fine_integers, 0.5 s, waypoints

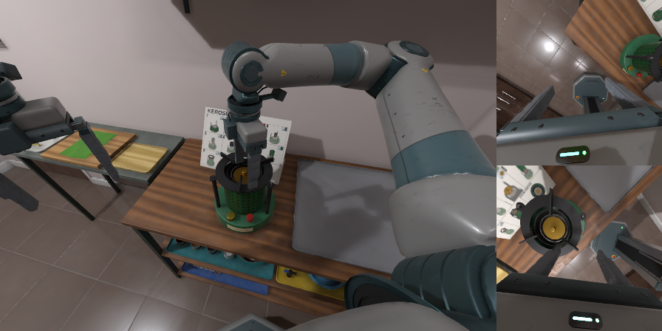R 461 -156 327, -1 0 -100, -100 1 1, 90. L 483 206 396, 0 0 -100, 20 -98 0, 128. Base. Camera 132 -30 688, 66 -27 -70, -37 -93 0
46077,-15571,32693,22066,-22334,-96,9041,48291,20587,39600,31229,3080,-47,12800,0,0,0

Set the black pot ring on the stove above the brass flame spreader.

done
